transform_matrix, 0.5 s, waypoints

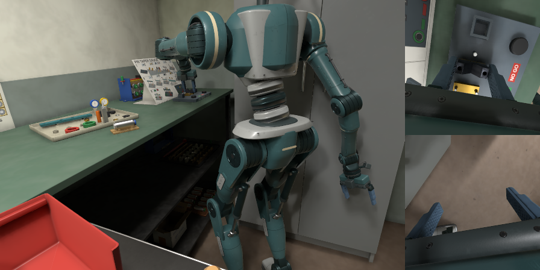R -155 -444 494, -27 -21 -94, -96 -5 29, 110. L 640 61 953, 17 -19 -97, -74 -68 0, 53. Base. Camera -726 567 1181, 87 -36 -34, -40 -91 -5
right matrix: 0.110 -0.955 -0.274 -0.155 -0.976 -0.051 -0.212 -0.444 0.189 0.291 -0.938 0.494; gripper: 0.110
left matrix: 0.655 -0.736 0.173 0.640 -0.711 -0.677 -0.190 0.061 0.257 0.001 -0.966 0.953; gripper: 0.053
base: 0.000 0.000 0.000

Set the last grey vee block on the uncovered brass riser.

right matrix: 0.109 -0.955 -0.274 -0.155 -0.976 -0.051 -0.212 -0.444 0.189 0.291 -0.938 0.494
left matrix: 0.656 -0.736 0.169 0.640 -0.711 -0.677 -0.191 0.061 0.255 0.005 -0.967 0.958; gripper: 0.057
